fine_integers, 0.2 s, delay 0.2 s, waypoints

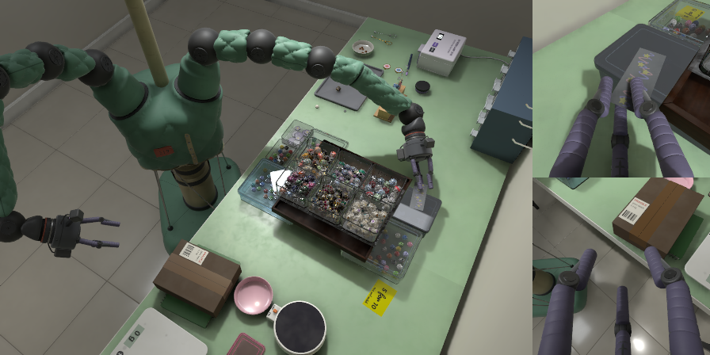R 580 -172 176, 4 82 -57, 88 25 41, 59. L 572 754 56, 93 -15 -35, 3 -88 47, 23. Camera 1180 178 1144, -58 8 -81, 22 97 -6
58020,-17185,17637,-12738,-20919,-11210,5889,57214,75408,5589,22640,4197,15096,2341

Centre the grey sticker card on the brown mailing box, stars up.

58028,-17195,17639,-12734,-20910,-11222,5892,57287,75378,5599,22634,4190,15150,1164
